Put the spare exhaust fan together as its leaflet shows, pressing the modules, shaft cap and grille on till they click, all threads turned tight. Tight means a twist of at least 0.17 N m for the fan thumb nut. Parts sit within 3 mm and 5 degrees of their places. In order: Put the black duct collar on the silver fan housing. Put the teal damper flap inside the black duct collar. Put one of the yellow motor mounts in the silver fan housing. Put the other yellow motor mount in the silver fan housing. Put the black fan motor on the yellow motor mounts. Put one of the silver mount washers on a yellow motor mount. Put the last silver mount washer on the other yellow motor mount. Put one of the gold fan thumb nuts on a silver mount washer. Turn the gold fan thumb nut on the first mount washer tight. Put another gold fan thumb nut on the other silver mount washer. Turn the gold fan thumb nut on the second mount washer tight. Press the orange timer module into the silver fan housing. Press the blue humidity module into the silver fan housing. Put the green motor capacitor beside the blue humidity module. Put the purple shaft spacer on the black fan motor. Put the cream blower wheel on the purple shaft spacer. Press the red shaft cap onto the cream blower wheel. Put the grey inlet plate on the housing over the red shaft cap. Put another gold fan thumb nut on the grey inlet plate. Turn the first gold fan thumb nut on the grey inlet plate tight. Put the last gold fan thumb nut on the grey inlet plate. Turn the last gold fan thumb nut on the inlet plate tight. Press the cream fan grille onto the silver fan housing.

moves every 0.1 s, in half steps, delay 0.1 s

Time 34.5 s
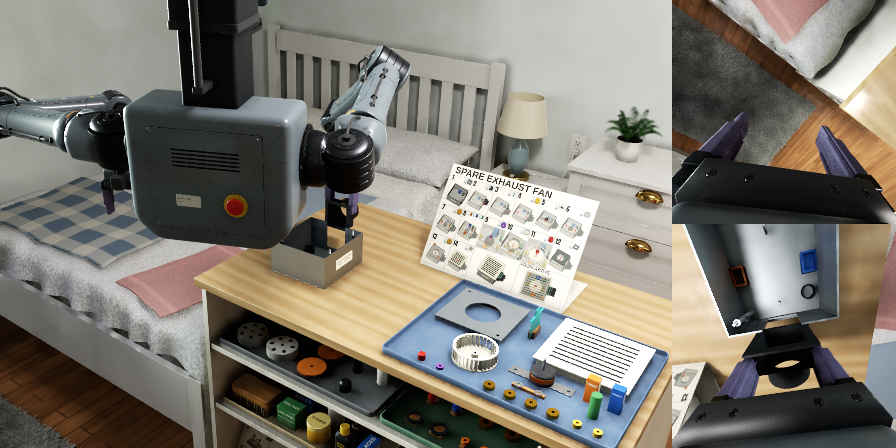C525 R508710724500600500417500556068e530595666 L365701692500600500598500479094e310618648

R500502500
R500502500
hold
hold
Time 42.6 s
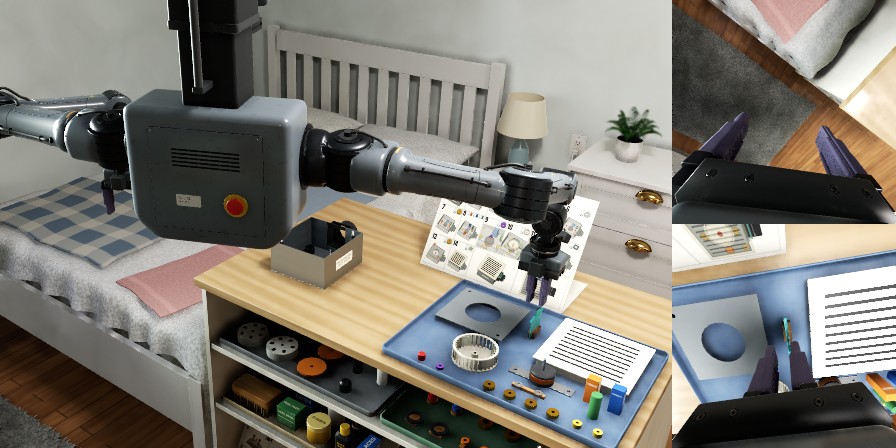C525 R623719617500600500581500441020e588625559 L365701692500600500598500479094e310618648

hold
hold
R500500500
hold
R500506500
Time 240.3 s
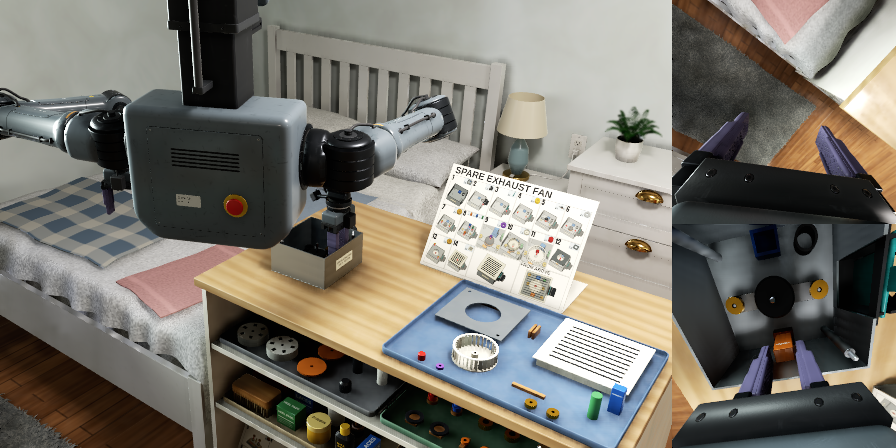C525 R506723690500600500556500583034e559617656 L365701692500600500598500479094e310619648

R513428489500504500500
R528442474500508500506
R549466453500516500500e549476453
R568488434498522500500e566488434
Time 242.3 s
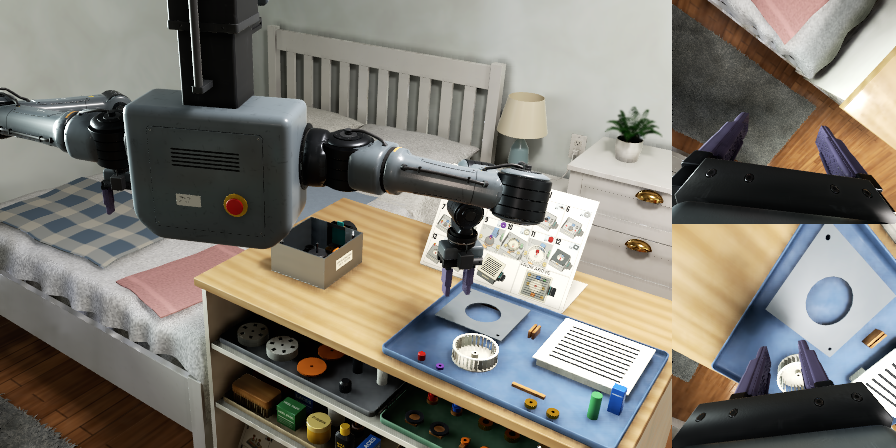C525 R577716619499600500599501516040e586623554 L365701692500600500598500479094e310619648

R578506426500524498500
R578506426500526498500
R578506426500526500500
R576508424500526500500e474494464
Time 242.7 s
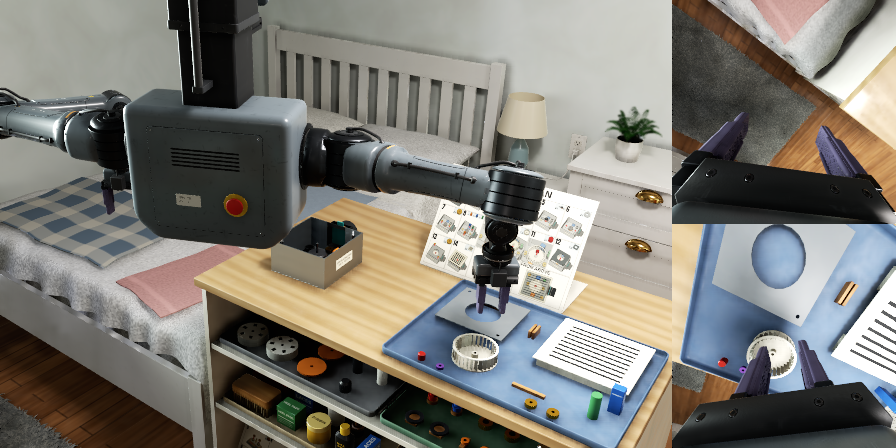C525 R595717603500600500600500497040e579616540 L365701692500600500598500479094e310619648

R578508424500526500500e478502471
R578508426500524500500
R576506426500524498500
R576506424500526498500e492502492
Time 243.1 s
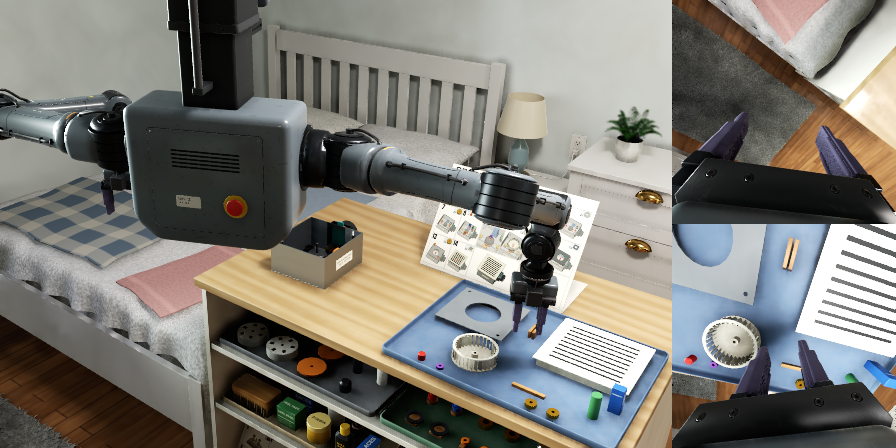C525 R612719586499600500598501478040e574615534 L365701692500600500598500479094e310619648

R578508424500526500500 Le500494500
R578508426500524500500
R578506426498524498500e511504513
R576506426498526498500e515512519
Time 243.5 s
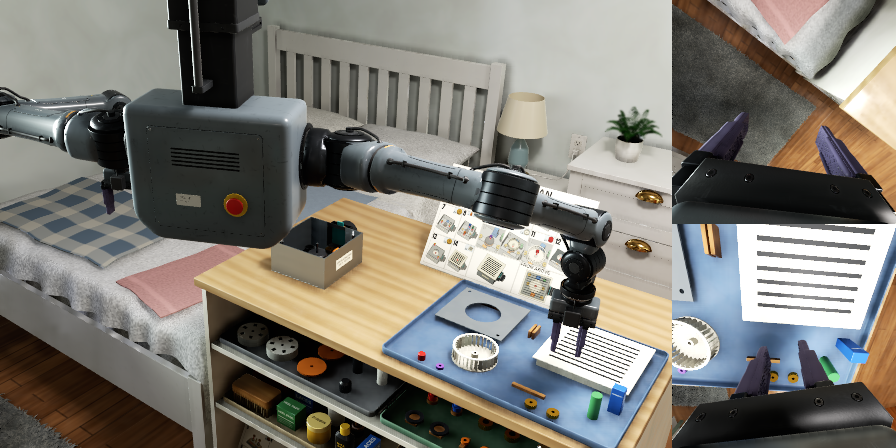C525 R629721569499600500591501459040e574615534 L365701692500600500598500479094e310618648

R576508424500526500500e522516527
R574508428500524500500
R561504441500520498500
R544504458498514498500
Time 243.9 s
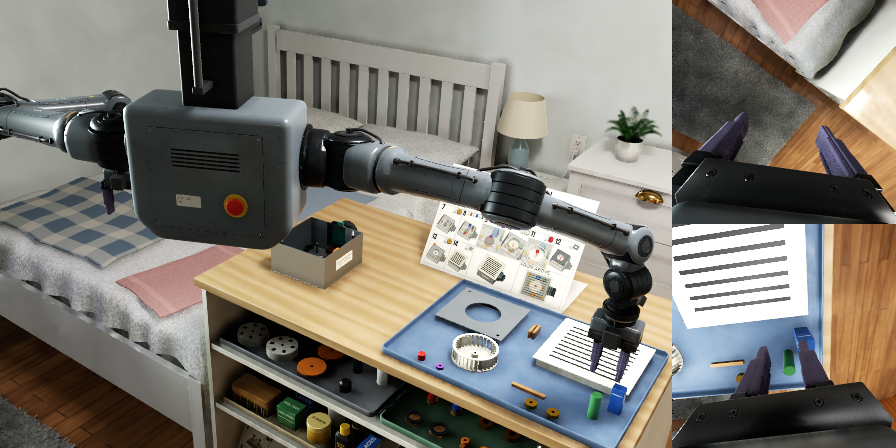C525 R645722553500600501582501443040e579618541 L365701692500600500598500479094e310619648

R523502479
hold
R500500498500500500500
hold
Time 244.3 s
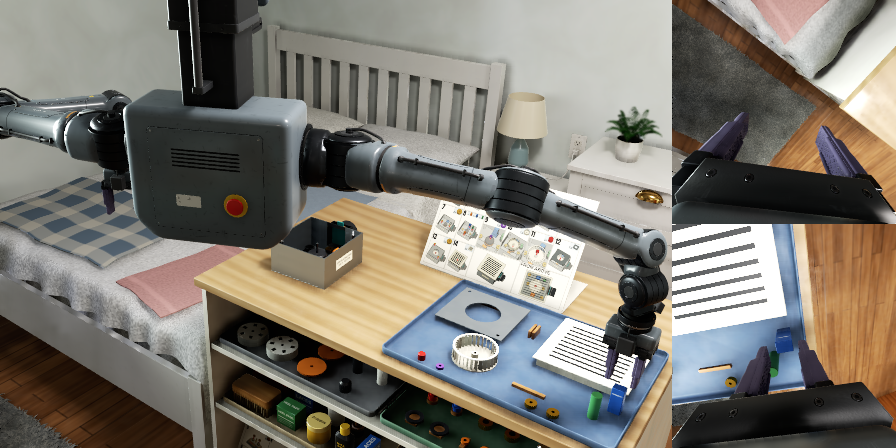C525 R649722549500600500580500439040e582620545 L365701692500600500598500479094e310619648

hold
R500510502
R500522500
R500532500
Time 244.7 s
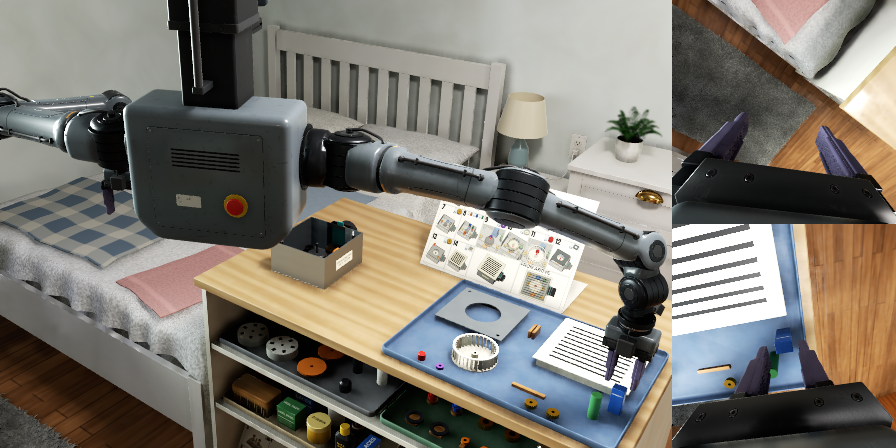C525 R649724549500600500579500439040e582620546 L365701692500600500598500479094e310619648

R500538500
R500532500
R500522500
R500510500
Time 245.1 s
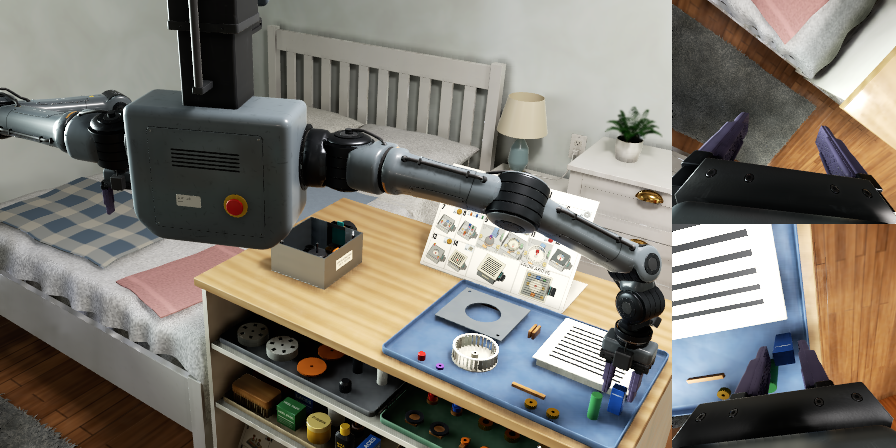C525 R649732549500600500580500439040e584624549 L365701692500600500598500479094e310619648

hold
hold
R500500498500500500460
hold
hold
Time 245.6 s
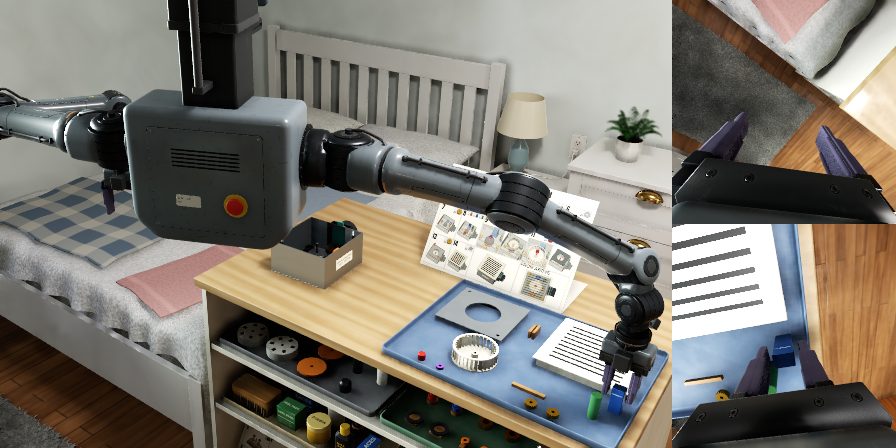C525 R649732548500600500580500439040e584624549 L365701692500600500598500479094e310619648

hold
hold
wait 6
R498502500
hold
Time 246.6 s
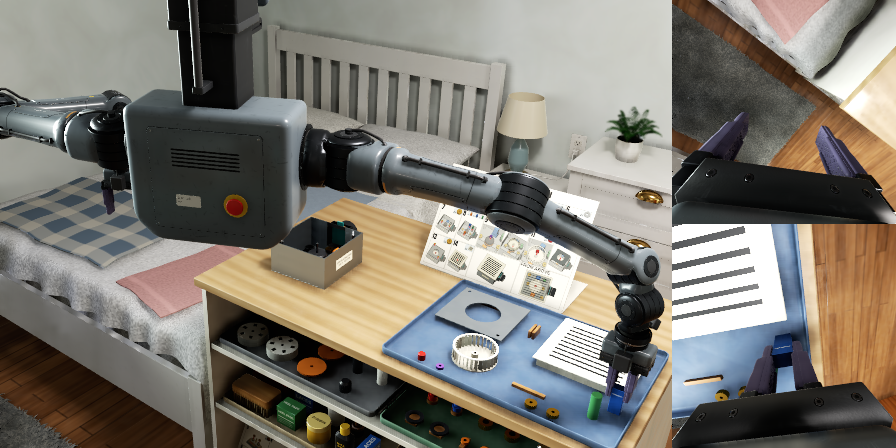C525 R649732549500600500580500439025e584624549 L365701692500600500598500479094e310619648

hold
hold
R492474506500504500500
R481448515500506500500e478478461
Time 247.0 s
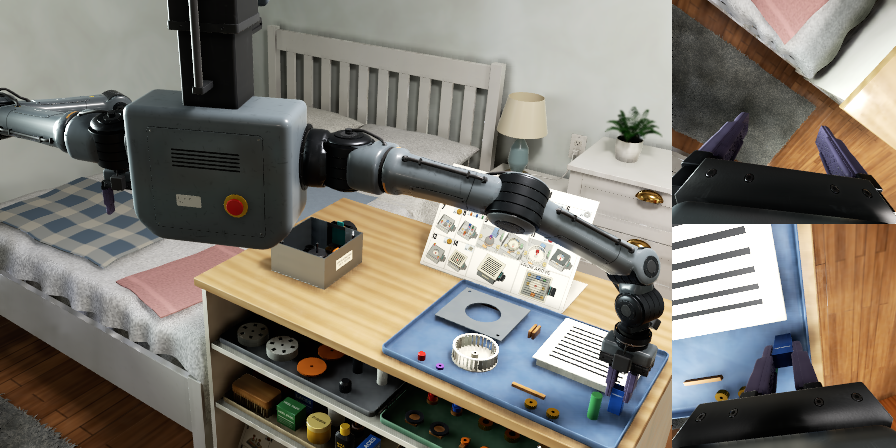C525 R649731549500600500579500439025e583624548 L365701692500600500598500479094e310619648

R460450536500510500500
R437468559500516502500
R424480572500520502500
R420484574500520500500e468502458
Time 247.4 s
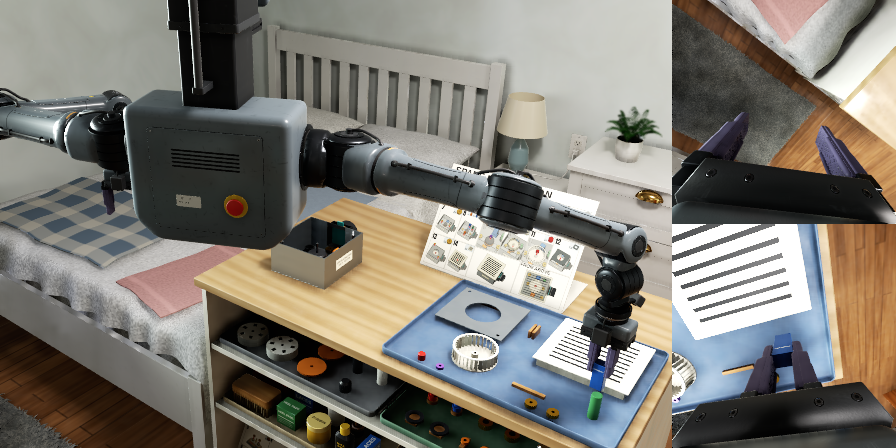C525 R638722558500600500573499432025e577619538 L365701692500600500598500479094e310619648

R420486574502520500500e474506464
R420488574502520502500e481508479
R422488574500520502500
R422488574500520500500e498488498
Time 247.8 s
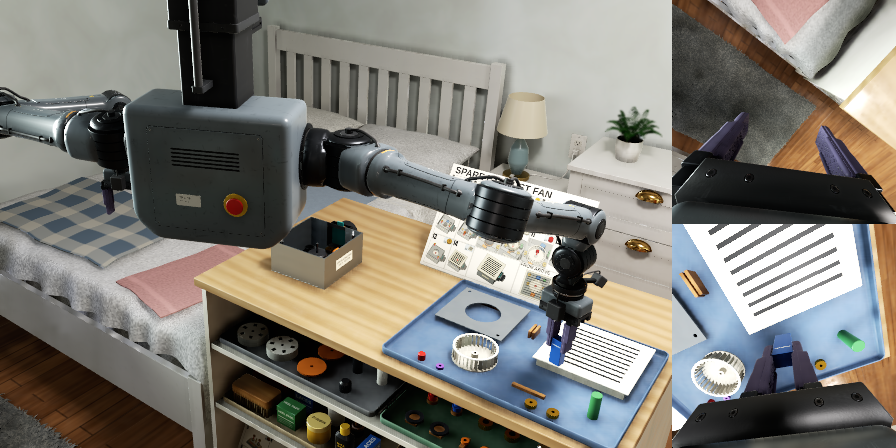C525 R621719575501600500561500421025e571620531 L365701692500600500598500479094e310618648

R420488574502520500500e506482506 Le500498498
R420488574502520502500e513478517 Le500498498
R420488574500520502500
R422486574500518502500e522490527
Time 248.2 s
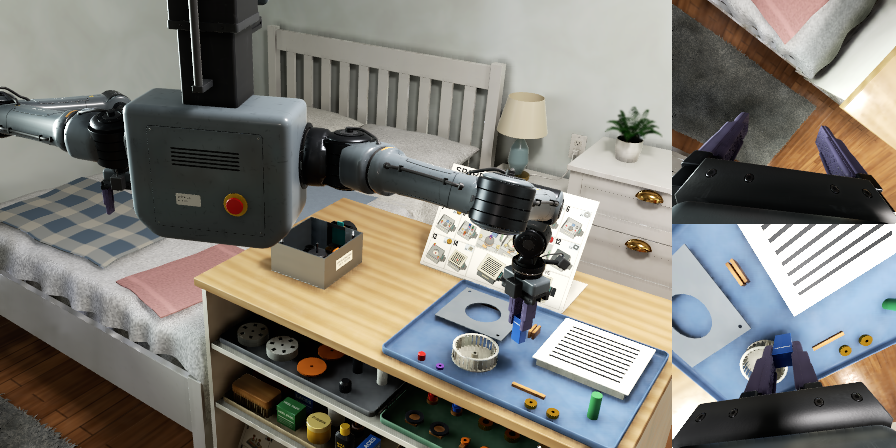C525 R601716593501600500547499412025e573616533 L365701692500600500598500479094e310618648

R420486574500520502500e528486536
R420488572500520502500e532498544
R422488574500520500500e535502552
R422486574500520500500e539500562
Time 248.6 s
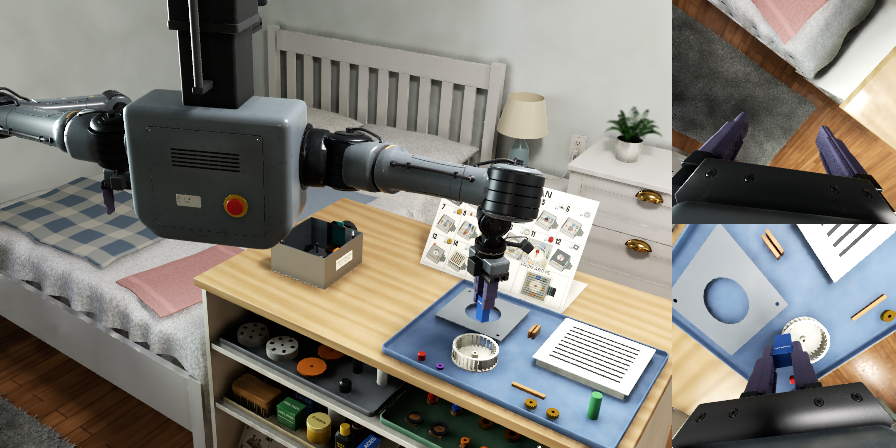C525 R584713610501600500533500406025e580615543 L365701692500600500598500479094e310619648

R420488572500520502500
R420488574500520502500
R420488574500520500500
R422486574500520500500
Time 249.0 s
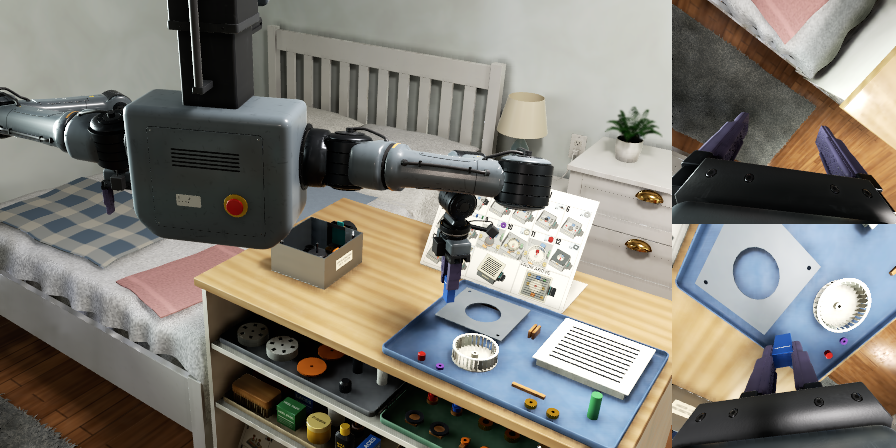C525 R569710624500600500521499402025e587617556 L365701692500600500598500479094e310618648

R420486574500520500500
R420486574500520500500
R420486574500520502500
R420488574500520502500e499504630
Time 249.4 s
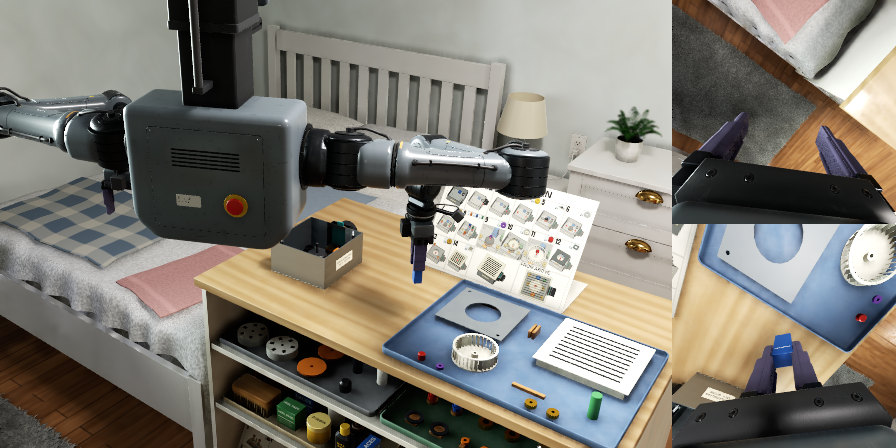C525 R551707640501600500506500400025e593622581 L365701692500600500598500479094e310618648

R420488572500520500500e486486633
R422484574500520500500e474468633 Le500496498
R420488572500520502500e463456628 Le500498498
R422488574500520500500e449446623
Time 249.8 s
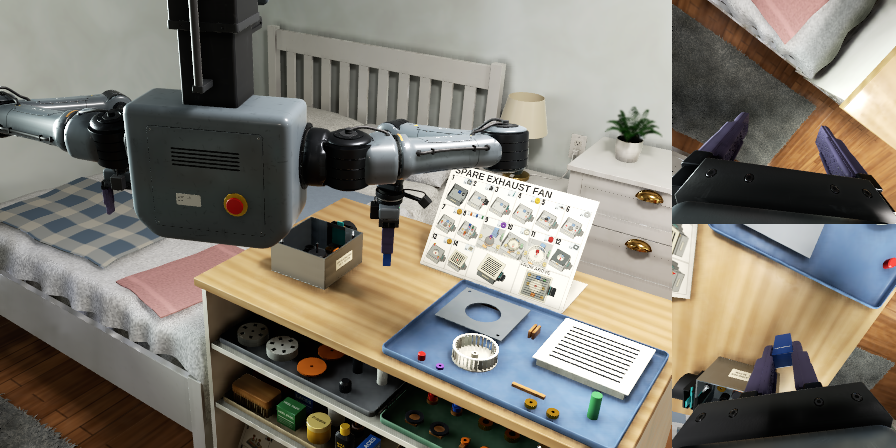C525 R534704656500600499491499400025e590620610 L365701692500600500598500479094e310618648

R420486572500520500500e437440615
R420486572500520502500e430434600
R422488572502520502500e423448590
R422490574502520500500e425474582
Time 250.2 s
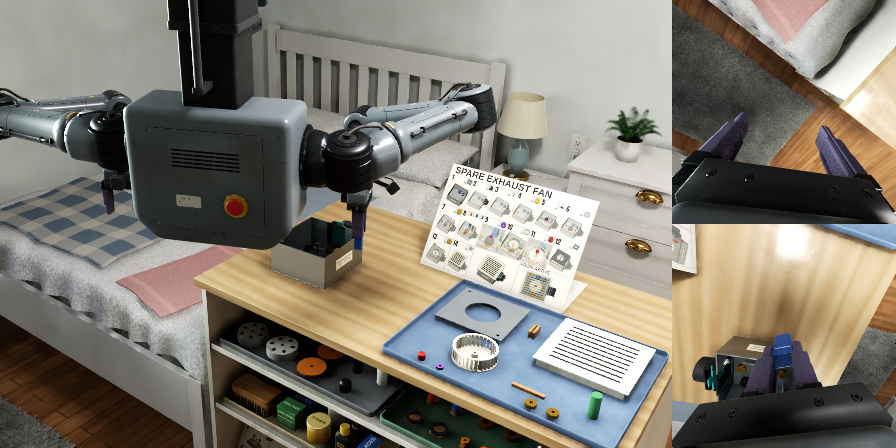C525 R517702673500600499475499403025e577607636 L365701692500600500598500479094e310619648

R420494572500520500500e424494576
R420496574500520502500e422502568
R420498574500518502500e418502561
R420500572500518500500e415494555
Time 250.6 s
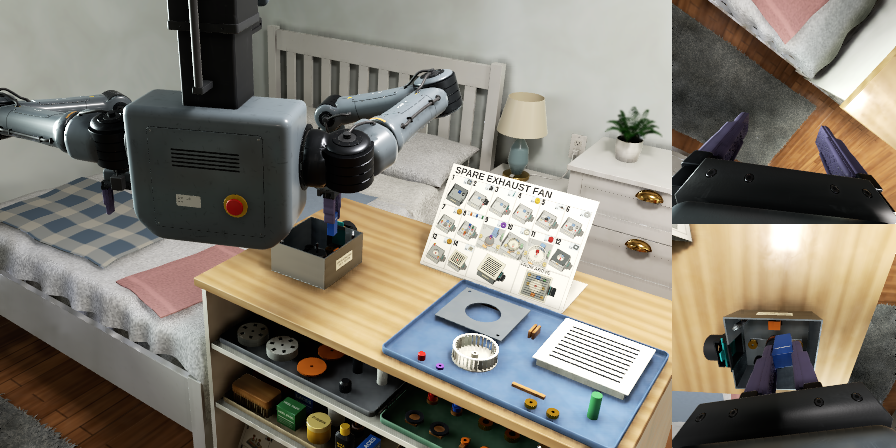C525 R499700689500600499461499408025e560604653 L365701692500600500598500479094e310619648

R420500572502520500500e407488549
R424502570502518500500e412496541
R439516559502514500500
R451532543502512500500
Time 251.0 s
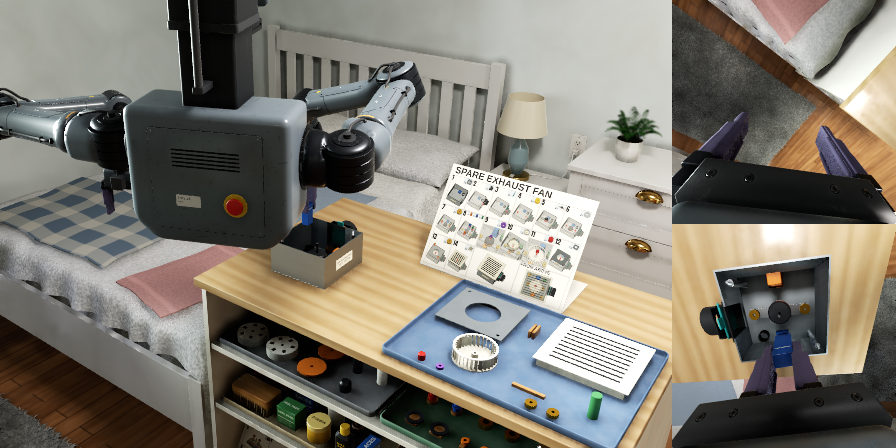C525 R482701705500600499449499414025e540602665 L365701692500600500598500479094e310619648

R470550526500508500500
R487564513500504500500
R496574506
R500576500
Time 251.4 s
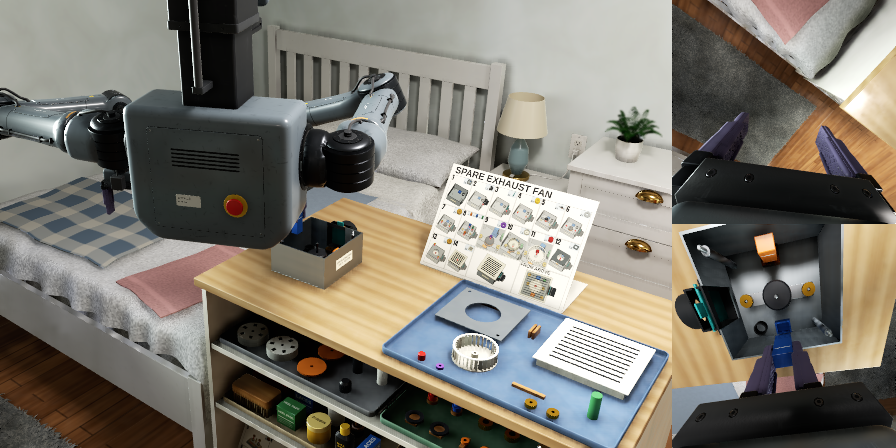C525 R477713710500600499444499417025e530611669 L365701692500600500598500479094e310619648

R500564498
R500544500
R502522502
hold
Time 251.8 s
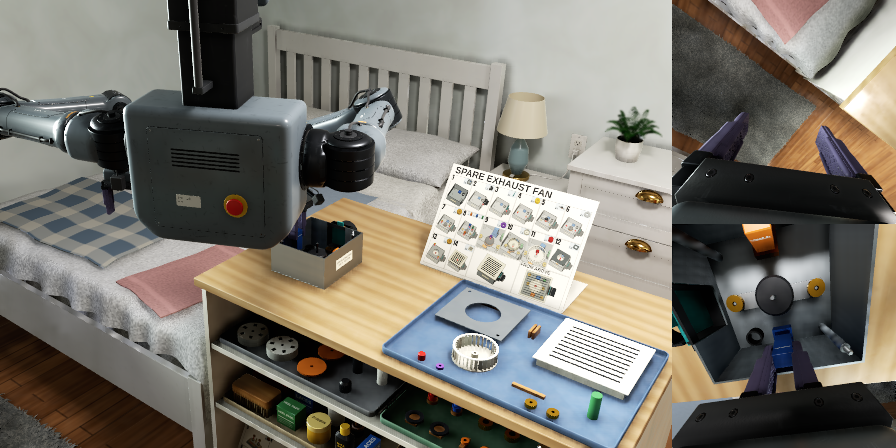C525 R477725710500600499444500417025e527620670 L365701692500600500598500479094e310619648

hold
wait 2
R500502500
R500506498
R500508498
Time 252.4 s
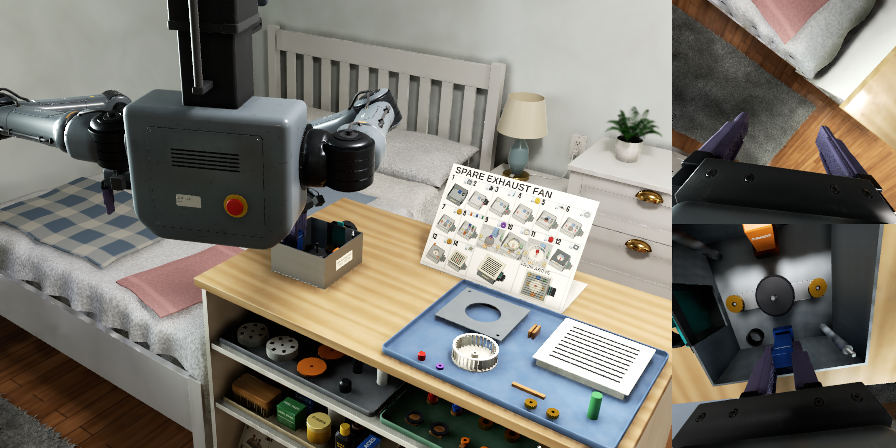C525 R477726710500600500444500417025e527620670 L365701692500600500598500479094e310619648

R502508500502502500500
R502508500
R500506500500500500500
R500506500
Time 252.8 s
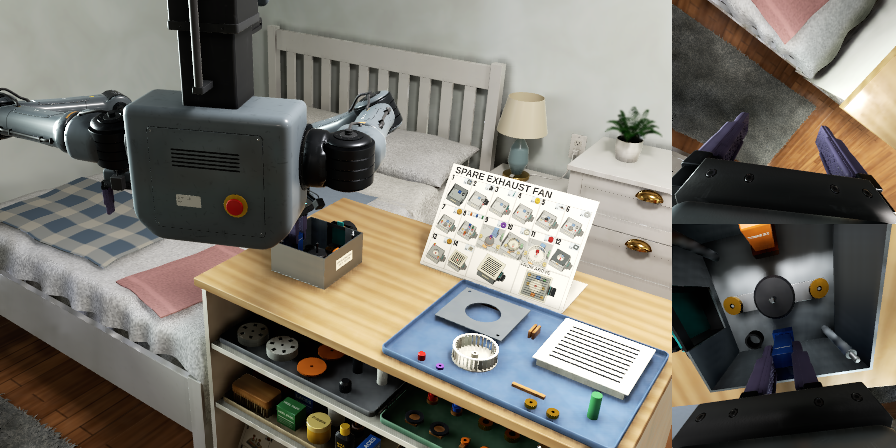C525 R477728710500600500444500417025e528621670 L365701692500600500598500479094e310619648

R500506500
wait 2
R500504500
R500508500
R500510500
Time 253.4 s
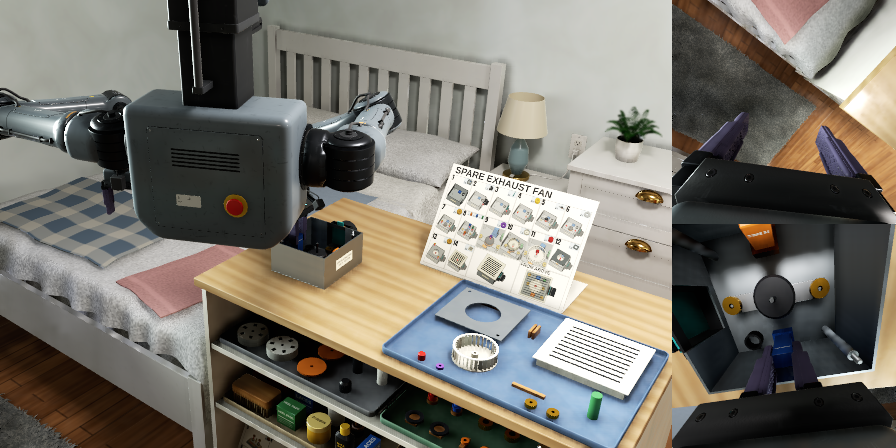C525 R477728710500600500444500417025e527622670 L365701692500600500598500479094e310619648

R500514500
R500518498
R500520498
R500522498
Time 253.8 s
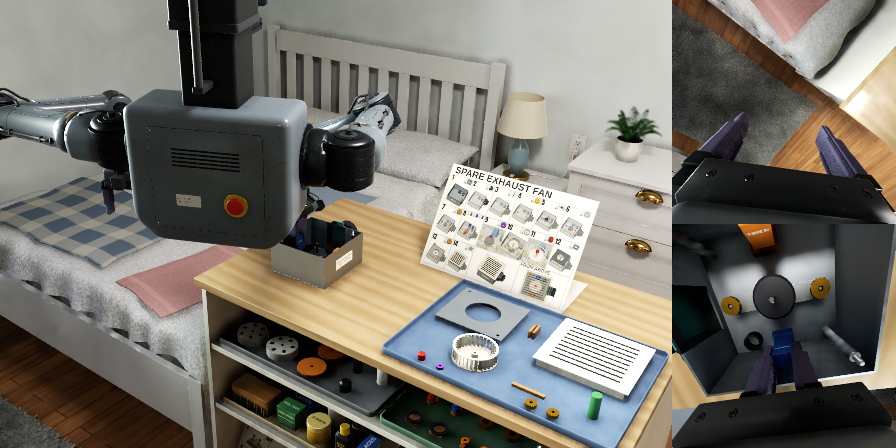C525 R477730710500600500444500417025e527623670 L365701692500600500598500479094e310619648

hold
R500518498
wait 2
R500516498
R500512498
R500508498
R500502498
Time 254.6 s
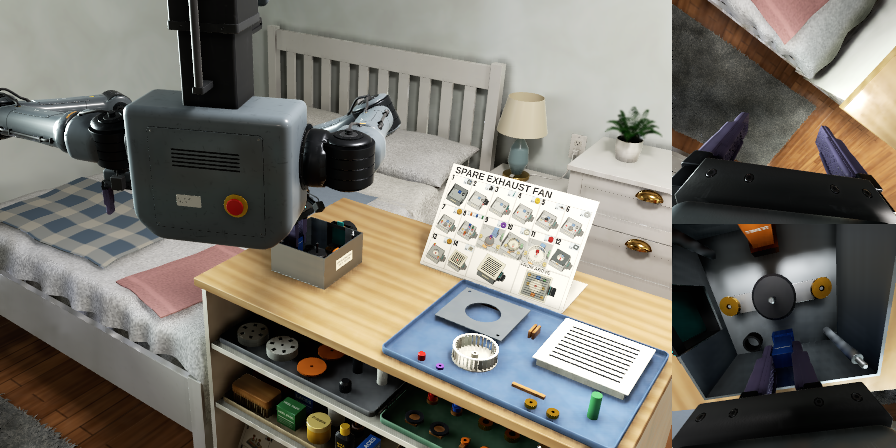C525 R477730710500600500444500417025e527623670 L365701692500600500598500479094e310619648

R500500500
R500498500
R500496500
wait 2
R500496500500500500510
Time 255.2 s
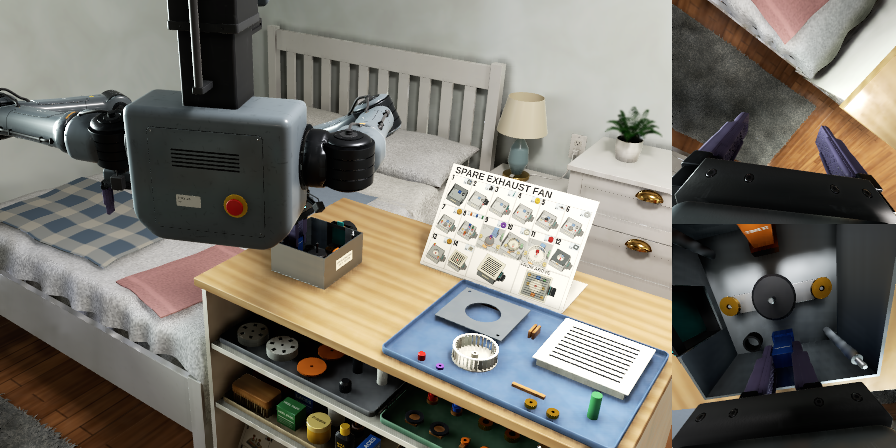C525 R477730710500600500444500417025e527623670 L365701692500600500598500479094e310619648

R500496500500500500509
hold
hold
hold
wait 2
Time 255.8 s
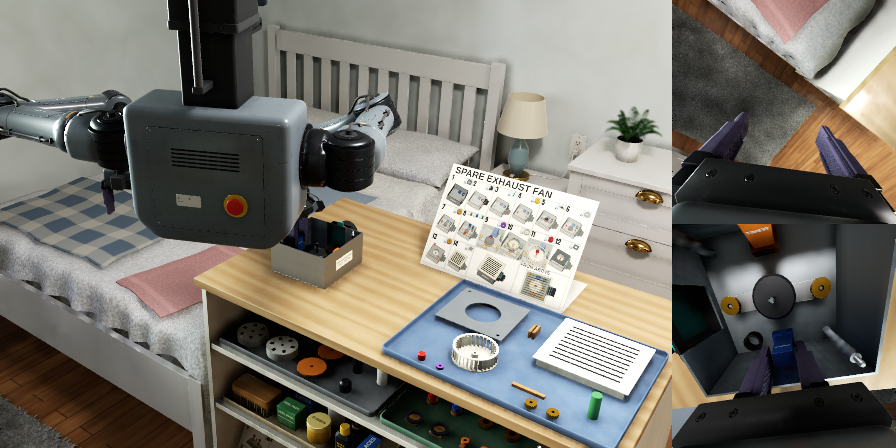C525 R477729710500600500444500417034e527623670 L365701692500600500598500479094e310619648

hold
R500488500
R500470498
R502446498
R506430496
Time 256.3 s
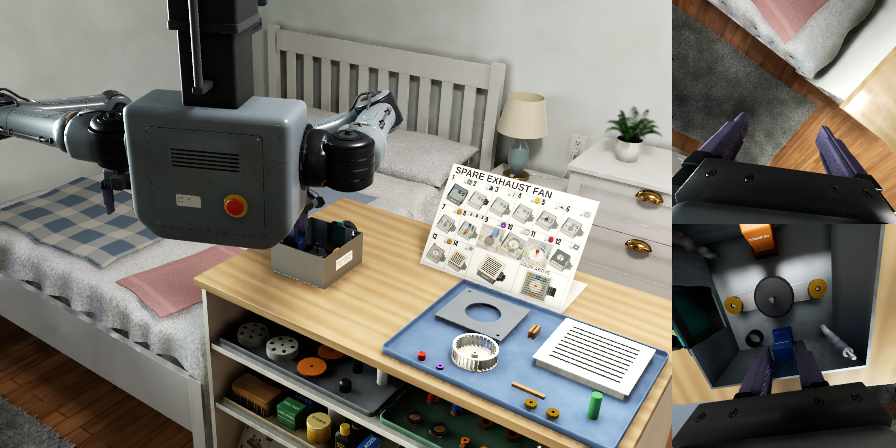C525 R477725710500600500444500417034e528621670 L365701692500600500598500479094e310619648

R517432485e531454490
R532446472500500500503e547456483
R553466453
R570484438
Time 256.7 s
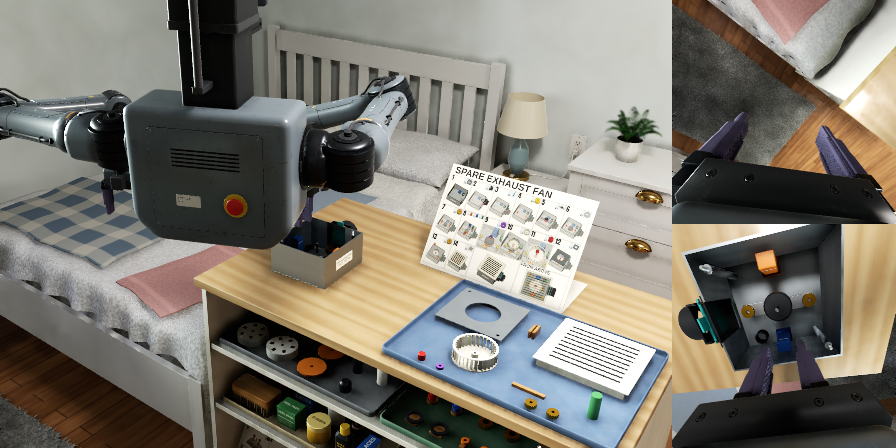C525 R482711705500600501444501417034e536612668 L365701692500600500598500479094e310619648

R578494430498502500500
R580500426
R582502425e583494445
R582502427e580490438
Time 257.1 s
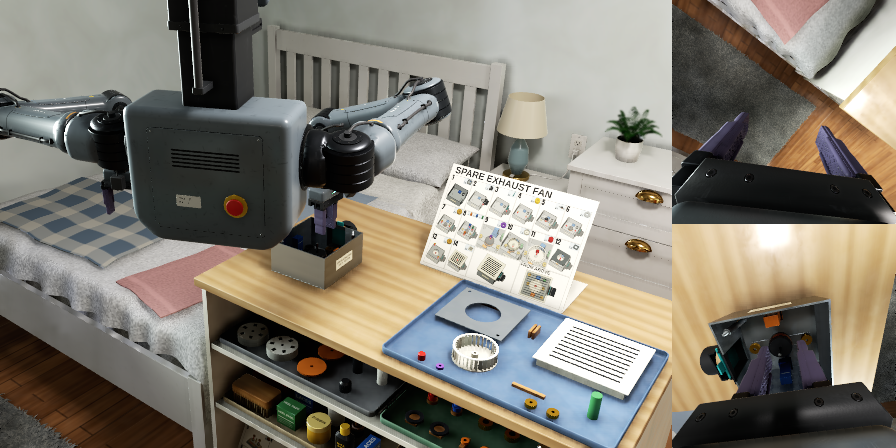C525 R502710687500600500443500418037e559609655 L365701692500600500598500479094e310619648

R582502427e578494430
R580504426
R580504426500502500500
R582506427
